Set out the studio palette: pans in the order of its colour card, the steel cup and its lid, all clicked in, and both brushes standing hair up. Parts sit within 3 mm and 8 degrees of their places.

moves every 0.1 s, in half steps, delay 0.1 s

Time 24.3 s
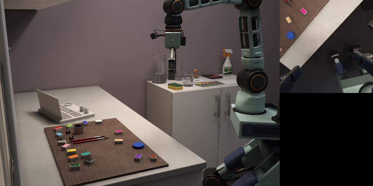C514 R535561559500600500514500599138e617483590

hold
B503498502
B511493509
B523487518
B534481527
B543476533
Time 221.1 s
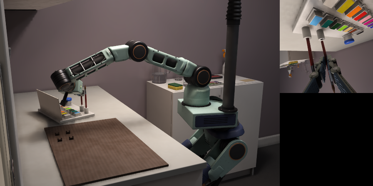C514 R426593621508542590400500509007e497538591

R500510500
hold
hold
hold
hold
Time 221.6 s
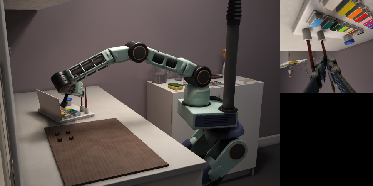C514 R426594621508541591400500509007e496539591

R500500500
R500494500500500500500
R498492499
R498496499497500501500
R500506500
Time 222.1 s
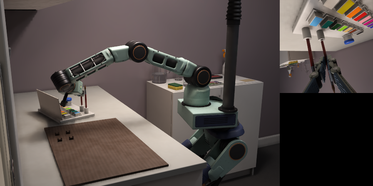C514 R425593621508542590400500509007e497538591

R500512500500500500500
R500510500
R500504500
hold
hold
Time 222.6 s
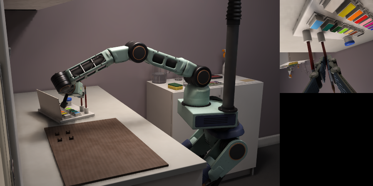C514 R425595621508542590400500509007e496539591

hold
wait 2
R500510500
R500522500
R500526500
R500524500
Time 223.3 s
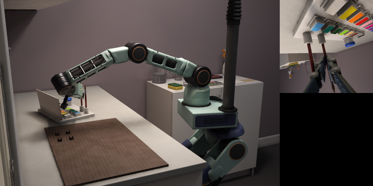C514 R425597621508542590400500509007e496540591

R500520500
R500516500
R500508500
hold
R500504500498500499500
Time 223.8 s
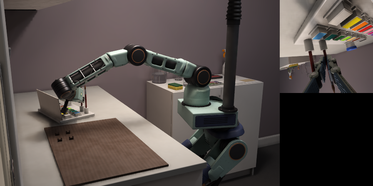C514 R425601621508542591400499509007e495542590

hold
R500504500498500499514
hold
hold
hold
R499496497
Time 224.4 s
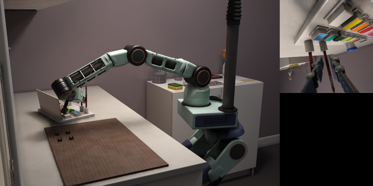C514 R425602621508542590400500509021e495542590

R498490480
R498480460
R502470444
R508462440
R522454449
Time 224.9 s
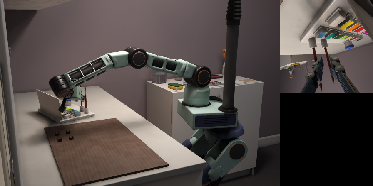C514 R426596611508543590400500509021e496545587

R537450464
R544448478e528436501
R547452488e529434508
R539462495
R529474498
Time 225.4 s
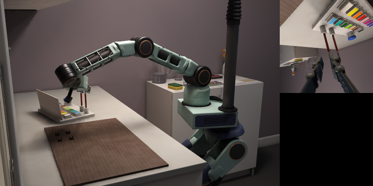C514 R436583604507543590400500508021e502533585

R514486497
hold
R500500500
hold
hold
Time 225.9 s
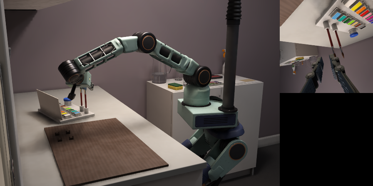C514 R439581604508543590400500509021e505528585

hold
R526498496500500500540
R553492493500500500540
R577486488500500500540
R593484486500500500540
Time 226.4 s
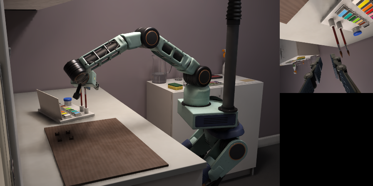C514 R449580603508542590400500509040e511519586

R596484485500502500540
R584486486498502499540
R564492488498502499533
R547492492
R521496496
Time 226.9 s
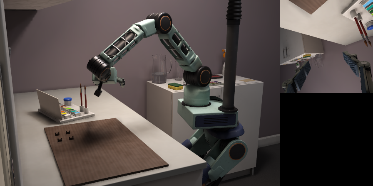C514 R468577600507543590400499508101e522508588

hold
R500502500
hold
R500500500
hold
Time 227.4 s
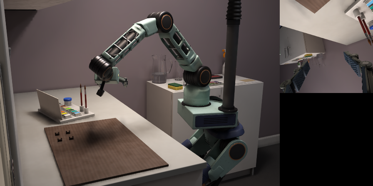C514 R470576600508543590400500509100e523507588

hold
hold
hold
hold
hold
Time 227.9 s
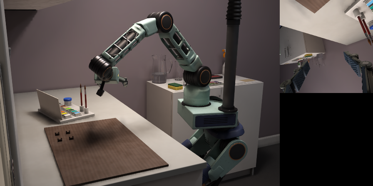C514 R470576600508543590400500509100e523507588

done
